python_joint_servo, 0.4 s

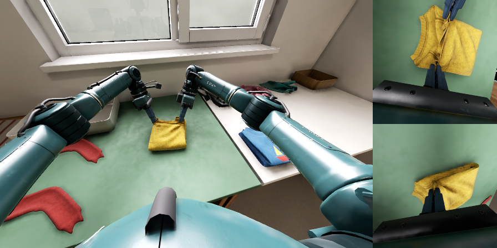R joints 78 9 -68 44 -88 98 -50, 564 -51 49, -26 33 -91, -95 5 30, 3. L joints 82 6 -74 31 97 -100 -64, 576 79 50, -31 -29 -90, -95 5 31, 3. Torso joints 282. Base. Head -8 43. Camera 111 -12 436, 73 -10 -68, -14 -99 0
right.servo_j([1.360, 0.156, -1.184, 0.760, -1.535, 1.703, -0.874])
right.gripper.move(0.003)
left.servo_j([1.430, 0.111, -1.296, 0.548, 1.690, -1.749, -1.119])
left.gripper.move(0.003)
torso.move(0.282)
base.move(0.000, 0.000, 0.000)
head.move(-0.140, 0.749)

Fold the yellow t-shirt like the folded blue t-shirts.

right.servo_j([1.367, 0.118, -1.191, 0.670, -1.540, 1.700, -0.919])
right.gripper.move(0.000)
left.servo_j([1.444, 0.032, -1.303, 0.380, 1.675, -1.750, -1.206])
left.gripper.move(0.006)
